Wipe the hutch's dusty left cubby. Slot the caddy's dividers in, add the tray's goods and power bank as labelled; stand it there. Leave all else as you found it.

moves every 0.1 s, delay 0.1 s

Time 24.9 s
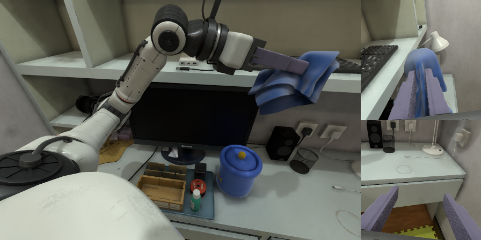C534 R631600212541542581589500454081e541593121 L554516330597523508509499400016e443557345 E550534

L445469508500494503500
L443471508499494504500
L442473509499493505500
L442474509499492505500
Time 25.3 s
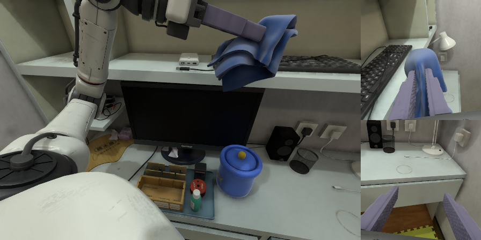C534 R631600212541542581589500454081e541593121 L529503333594528517518499402016e429546342 E550534

L442474509499492505500
L440476509499491505500
L439480510499490504500
L437486511500488503500
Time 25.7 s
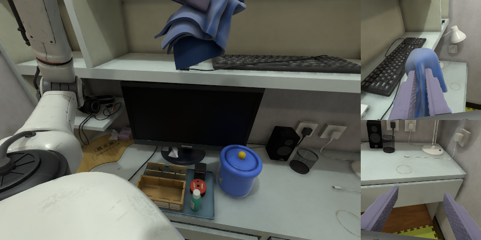C534 R631600212541542581589500454081e541593121 L503492336590534528529500404016e420538338 E550534

L437491512501486502500e466494479
L448496511501487501500e447500462
L462501508501489500500
L470503506501491499500
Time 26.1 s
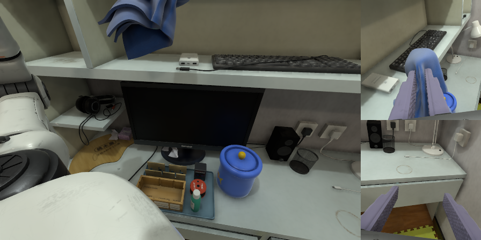C534 R631600212541542581589500454081e541593121 L480490339583535543545502411016e401537324 E550534

L472502507501491498500
L464504508502489498500
L449507510503485498500
L437509511504482497500
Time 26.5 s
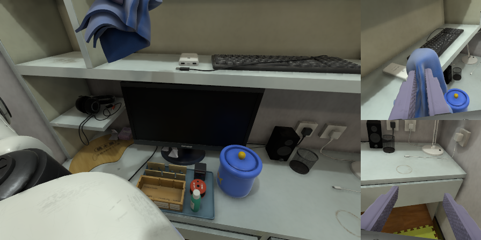C534 R631601212541542581589500454081e541593121 L467492342578531554556503417016e392541313 E550534

L434511512504481497500
L434511512503480497500
L434510512503480497500
L434510511504480497500
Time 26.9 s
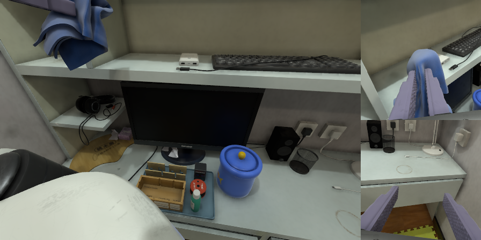C534 R631600212541542581589500454081e541593121 L434497347559522577579504439016e384556293 E550534

L433510511504480497500
L433510511503480497500
L433511512502480497500
L438513518499480498500
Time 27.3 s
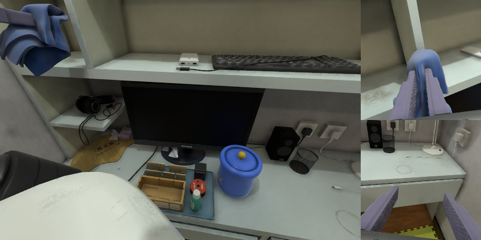C534 R631600212541542581589500454081e541593121 L404502351536516592593502463016e384566284 E550534

L447517530491480500500
L461520542482482502500
L478522551475484503500
L490523552473486504500
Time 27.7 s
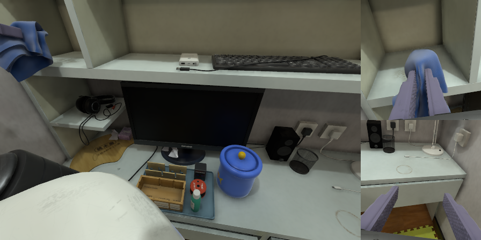C534 R631600212541542581589500454081e541593121 L386510368513539591599498487016e381555283 E550534

L496524548477489504500
L499526541484493502500
L501527533492495501500
L502524525
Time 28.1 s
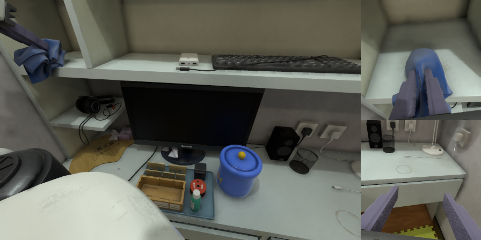C534 R631600212541542581589500454081e541593121 L385522385502561579600500498016e382543291 E550534

L503518517
L502512510
L501507505499499500500
hold
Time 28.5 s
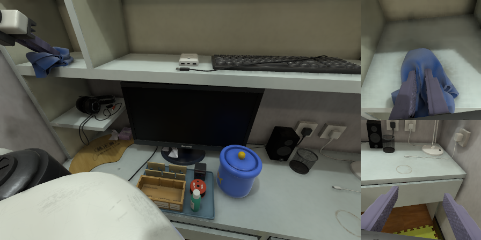C534 R631601213541542581589500454081e541593121 L385526390501561579600500499016e382545292 E550534

L501505503
hold
L502505503
L508506504499502500500
L516508507498504500500
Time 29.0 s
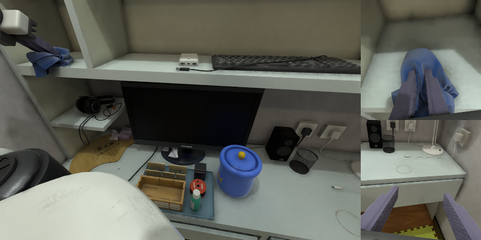C534 R631601213541542581589500454081e541593121 L385526390501561579600500499016e382545292 E550534

L528508514498506499500
L536509522498507499500
L531509534498506500500e511495529
L518509544
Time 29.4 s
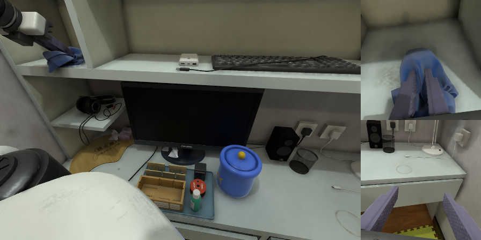C534 R631601213541542581589500454081e541593121 L396527397507561579600500491016e383545296 E550534

L497509547498498500500
L477509541498493500500
L461509527499490500500
L452509511499488501500
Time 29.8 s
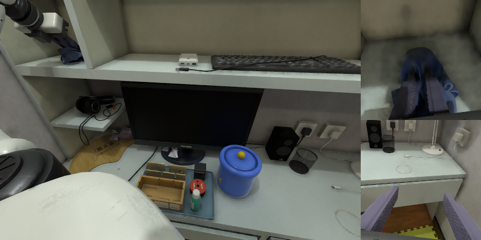C534 R631601213541542581589500454081e541593121 L390527414503561579600499497016e389540309 E550534

L452508490498489501500
L461508474498492500500
L479508462498496500500
L499508457497500500500
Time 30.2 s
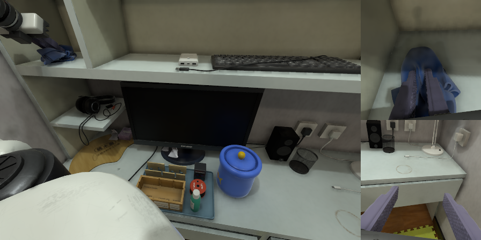C534 R631601213541542581589500454081e541593121 L375527404495560580600500507016e385542300 E550534

L521507462497505500500
L538507474496509500500
L547508492496511499500
L548507510497511499500
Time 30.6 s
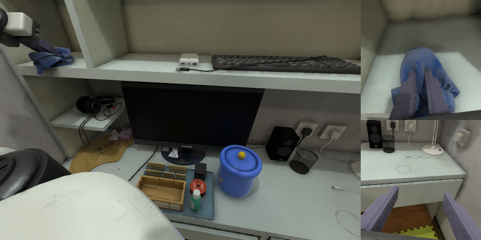C534 R631601213541542581589500454081e541593121 L389527393502561579600501497016e383546295 E550534

L538507528497508499500e510496526
L525508541498505500500
L503508546498500500500
L483508543499495500500
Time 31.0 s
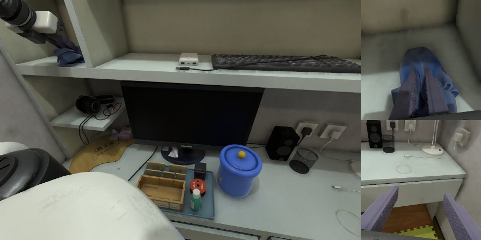C534 R631600213541542581589500454081e541593121 L398526407507562578600500491016e387542306 E550534

L466508529499492500500
L456508511499490501500
L458508489499491501500
L469508471498494500500
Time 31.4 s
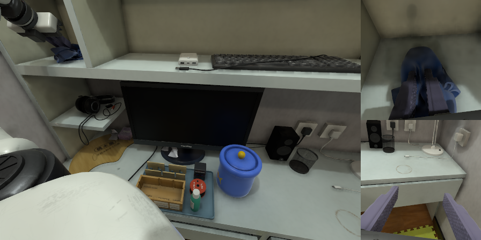C534 R631600213541542581589500454081e541593121 L382526412498561580600500502016e388540307 E550534

L494507465497499500500
L519507471497505500500
L532508494497507500500
L530508516497506499500
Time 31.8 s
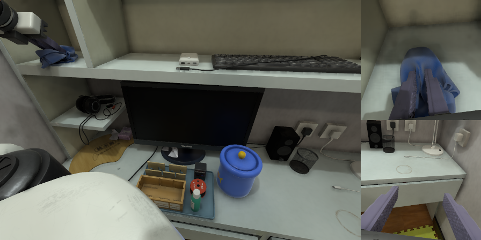C534 R631600213541542581589500454081e541593121 L386526401501560580600501498016e385544300 E550534

L506508522497500499500
L480508517498495500500e505496510
L475508505499495500500e501501502
L483508495499496500500
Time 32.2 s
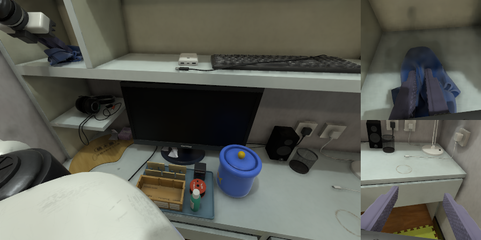C534 R631601213541542581589500454081e541593121 L384527407500561579600500501016e386543304 E550534

L491508494
hold
hold
hold
L499503494497500500500
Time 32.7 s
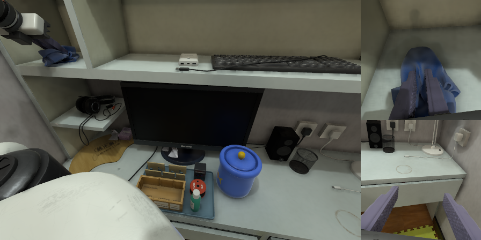C534 R631601213541542581589500454081e541593121 L382527405498560580600500502016e386543302 E550534

L500498487
L503489477497501500500
L506480468498502500500
L508473462500503499500
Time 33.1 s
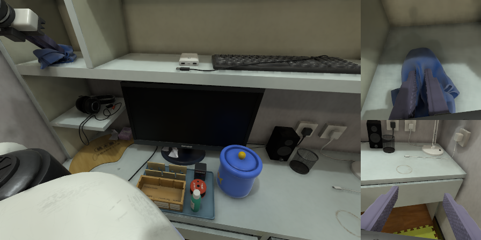C534 R631600212541542581589500454081e541593121 L383523397499563578600500501016e385542300 E550534

L509469461504505499500e494494484
L511464459510507498500e491500475
L514459456516510496500e492507477
L518455455520513496500e496517486
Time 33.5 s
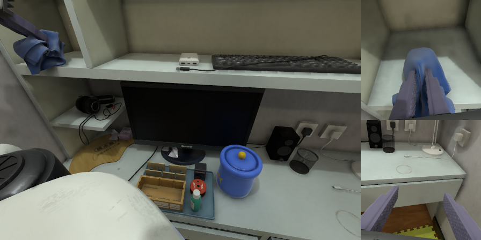C534 R631600212541542581589500454081e541593121 L387509379506554584600499493016e382542291 E550534

L522454455522515495500
L534458458520518495500
L547464463516521497500
L560476474509523499500e502499507
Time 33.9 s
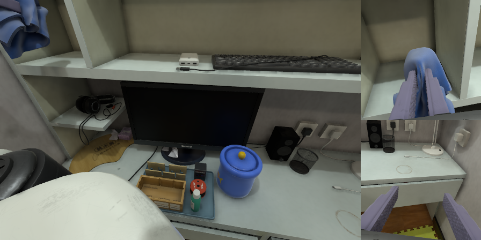C534 R631600212541542581589500454081e541593121 L399490360529526592596498471015e382547291 E550534

L569488484503524501500e502493508
L572495490499524503500e506488519
L573498493497524503500e510487529
L573500494496523503500e513486530
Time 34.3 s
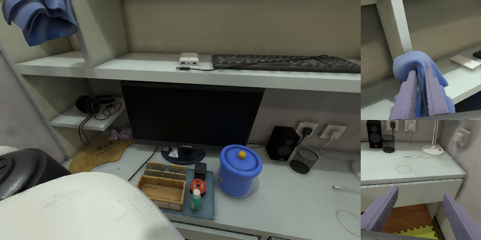C534 R631600212541542581589500454081e541593121 L424485354553524581583501445015e383544295 E550534

L572501493496523503500
L570500492496523503500
L569501492496522503500
L568504492496521503500
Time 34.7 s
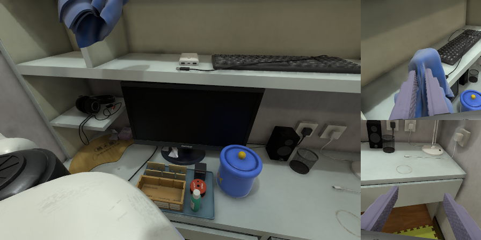C534 R631600212541542581589500454081e541593121 L459485351577533555558500418015e392536312 E550534

L567508490497520503500
L565514488498518502500
L561520486498515501500e514502516
L557525483499512500500e506503507
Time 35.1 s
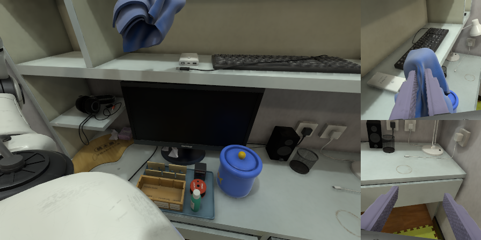C534 R631600212541542581589500454081e541593121 L489491347587539530533498406015e401534323 E550534

L554531482500510500500e503504504
L552535481500509499500
L551538481500508499500
L549538481500507500500
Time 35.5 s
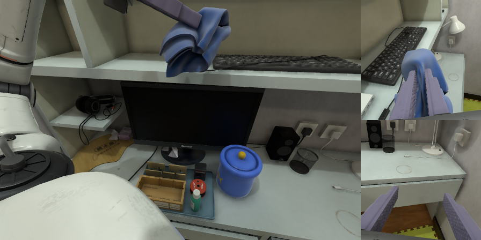C534 R631600212541542581589500454081e541593121 L512506340590539518520497402015e402535324 E550534

L549539482500507500500
L550539482500507500500
L550539481500506500500
L549540482501505500500
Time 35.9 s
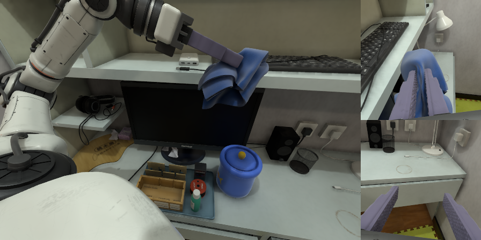C534 R631600212541542581589500454081e541593121 L534523332591540508511496401015e415542335 E550534

L548541484501503501500
L547543488500500502500e547523518
L546546491500497504500
L544549494500493506500
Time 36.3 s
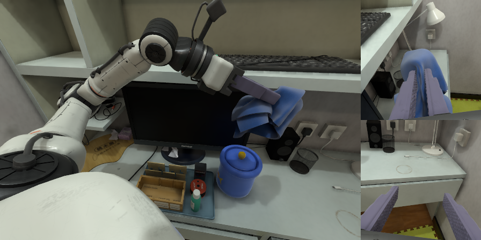C534 R631600212541542581589500454081e541593121 L556542326590542506508496400015e436553344 E550534

L543550497500490507500
L541550500500489507500
L540550501499488507500
L539550501499489506500
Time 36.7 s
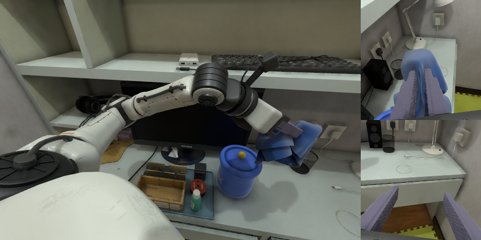C534 R631600212541542581589500454081e541593121 L572561324585550515520496402015e455561345 E550534

L539549501500491506500
L538548501500492505500
L538547501499493505500e535514485
L538547501499494505500
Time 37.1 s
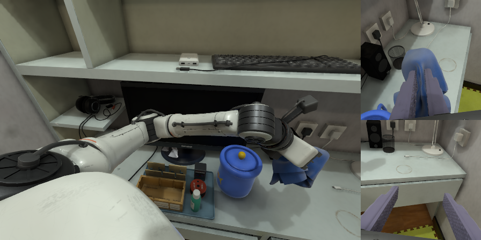C534 R631600212541542581589500454081e541593121 L590583324577558525533496406015e475571339 E550534

L538546502499495504500
L538546501499495504500
L538546501500494504500
L538546501500494504500
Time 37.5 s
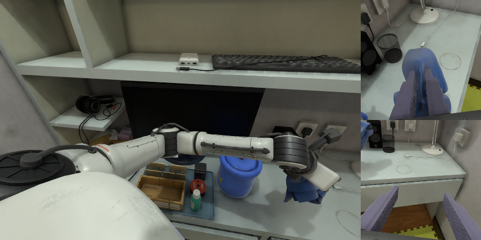C534 R631600212541542581589500454081e541593121 L607604323571565527539496408015e490576331 E550534

L536546502500495504500
L530544503500496503500e529502473
L524541503500497502500
L517537505
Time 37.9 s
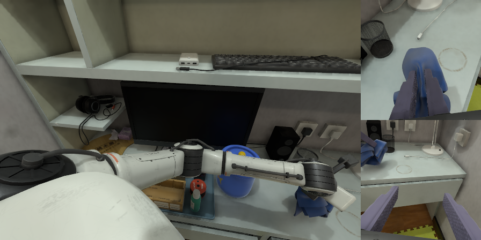C534 R631600212541542581589500454081e541593121 L623627323565570531546497411015e507580315 E550534

L511535505501498501500
L507533506
L506531506
L504525506
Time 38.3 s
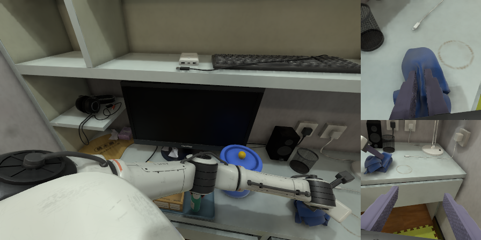C534 R631600212541542581589500454081e541593121 L628641323564571531547497412015e511582308 E550534

L503517505
L501510504
hold
hold
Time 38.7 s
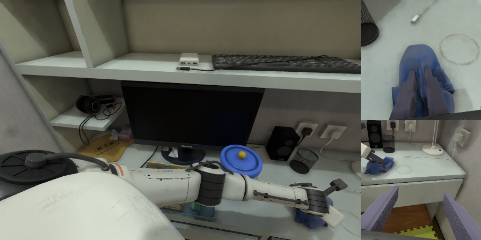C534 R631600213541542581589500454081e542593121 L630648324564570532547497412015e514582303 E550534

L499509513502500501540
L498511520503500502540
L494506516502499502540
L489498508501498502540
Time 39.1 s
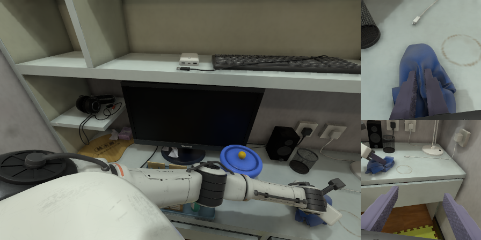C534 R631600213541542581589500454081e542593121 L631649328565569532546499411023e514582303 E550534

L486482499501499502540e484501523
L481467493501500501540e480499529
L476462490500500502540e478497529
R500500500 L472462488499500503521e480495527
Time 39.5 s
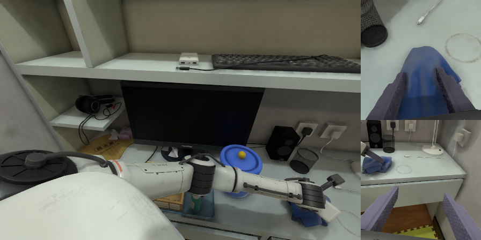C534 R631600212541542581589500454081e541593121 L624642326563570533546500411067e508583311 E550534

L467464486498501506500
L461466484496502509478
L456469481495503512500
L453472479495503513481
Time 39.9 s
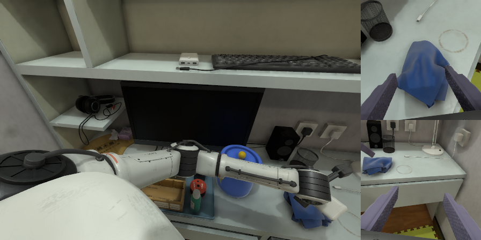C534 R631600212541542581589500454081e541593121 L610627318558576529545500411076e499581321 E550534

L453472479495503513500
L452471479495503514484e496484513
L451472479495503514500e499483511
L452472479495503514488e501482509
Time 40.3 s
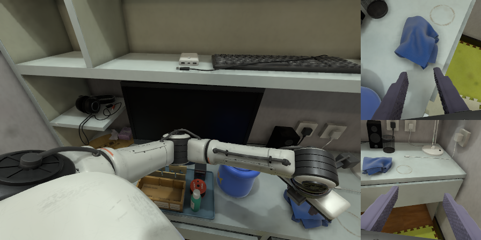C534 R631600212541542581589500454081e541593121 L587613307542589519540500408041e495575329 E550534

L455473481495503513500e501475511
L460476484496502512495e501466514
L471483489497501509500e499469513
L482489493498501506500e500476508
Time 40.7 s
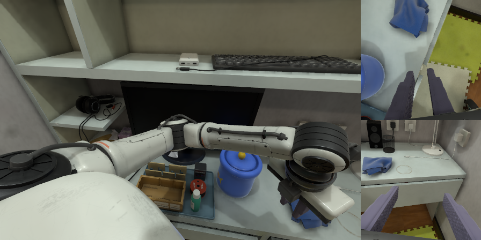C534 R631600212541542581589500454081e541593121 L571604299529595511536500407023e495566333 E550534

L491494498e500486504
L497498500
hold
hold
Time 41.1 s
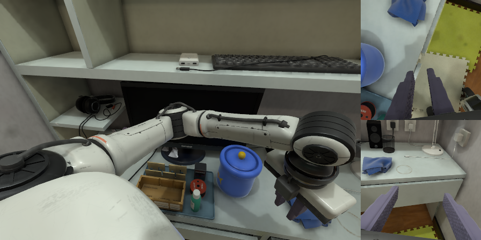C534 R631600212541542581589500454081e541593121 L566601297524597509536500407023e494560335 E550534

hold
hold
hold
L500499500
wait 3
E492502
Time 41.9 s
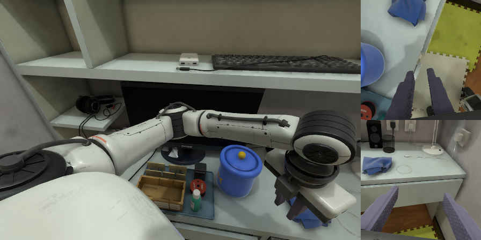C534 R631600212541542581589500454081e541593121 L566600297524597509536500407023e494560335 E550534

E468507
E435515
E406521
E392524
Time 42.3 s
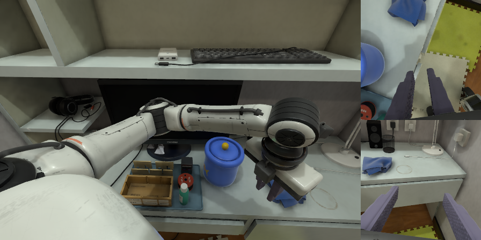C537 R631599242522542588597500475081e564592133 L549599310521597515555500417023e470559331 E537537

E397523
E420518
hold
hold
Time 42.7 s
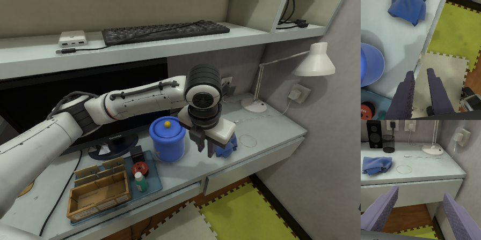C541 R616597291488542590599500513081e594590164 L515597323514597521582500443023e434557314 E515542

hold
hold
hold
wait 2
B500500502
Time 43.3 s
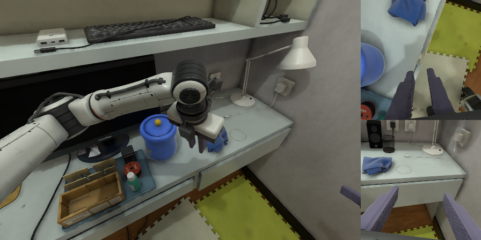C542 R615597293486542590599500515081e596590167 L512597323514597522584500445023e432557313 E514542

B501500509
B503500520
L499500501 B505500532
R499500501 B506500544
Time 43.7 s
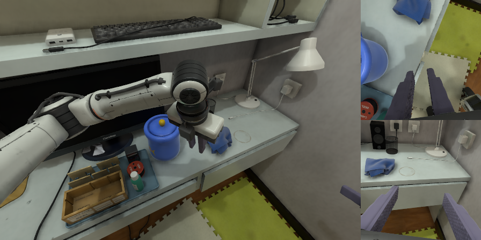C542 R615597293486542590599500515081e596590167 L512597324514597522584500445023e432557313 E514542

R499500501 L499500500 B507500553
L499500500 B508501561
R500500501 B509501568
B510501573
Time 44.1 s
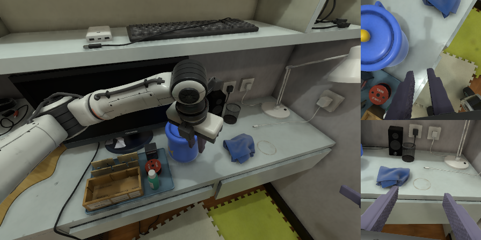C542 R614597294486542590599500515081e596590167 L512597324514597522584500445023e432557313 E514542

L499501500 B510500575
B510500575
B510501574
B510501571
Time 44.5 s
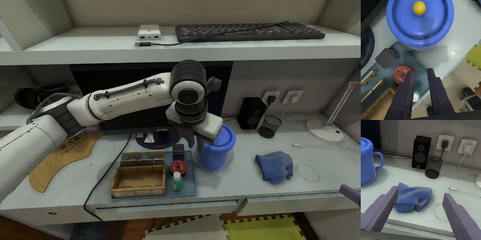C542 R614597294486542590599500515081e596590167 L512597324514597522584500445023e431557312 E514542

B509501565
B508500558
L501499499 B507500550
B505500540
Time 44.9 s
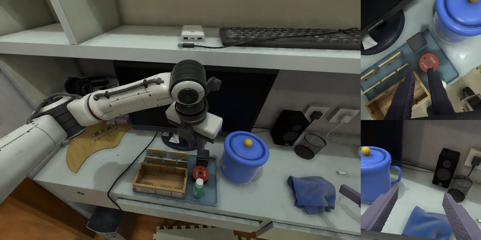C542 R614597294486542590599500515081e595590164 L512597324514597522584500445023e433557313 E514542

R500500499 B504500529
B502500517
R501500498 L501500500
hold
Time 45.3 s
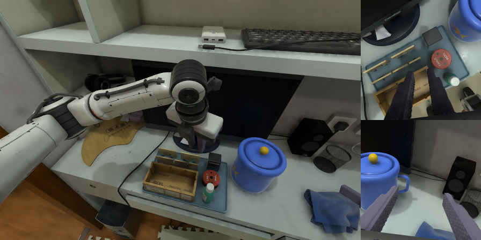C542 R614597294486542590599500515081e596590166 L512597323514597522584500445023e432557312 E514542

hold
hold
hold
L498500502500504501500
L495500504499509502500e491491501
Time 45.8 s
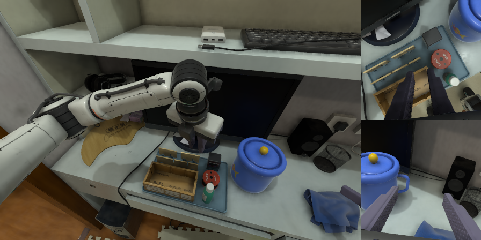C542 R615597293486542590599500515081e596590166 L512597324514597522583501444023e432557312 E514542

L490500508498516503500e485483502
L485501511498523505500
L481505515498531507500
L480511516497536507500
